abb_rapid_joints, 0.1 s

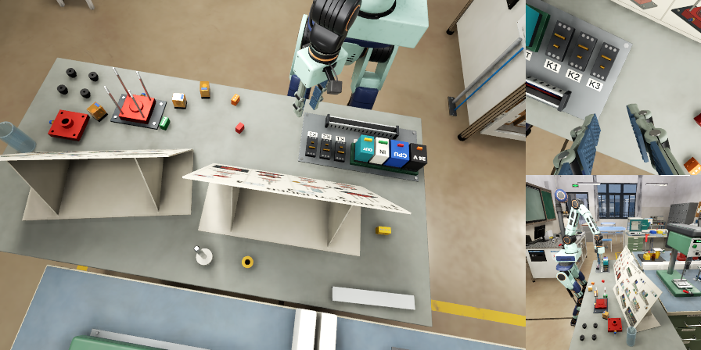R joints 15 18 -6 133 4 30 -65, 354 -123 127, 1 0 -100, 64 -77 0, 38. Torso joints 385. Base. Camera 848 -194 778, -39 -1 -92, -16 98 5
MoveAbsJ [15.3,17.6,-6.3,132.5,4.4,29.7,-65.0], vmax, fine, tool0;
g_MoveTo 38.2;
Set_torso [384.9];
Set_base [0.0,0.0,0.0];

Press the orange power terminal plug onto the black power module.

MoveAbsJ [19.3,19.4,-11.2,130.9,7.1,30.0,-58.8], vmax, fine, tool0;
Set_base [-0.1,-0.2,0.0];
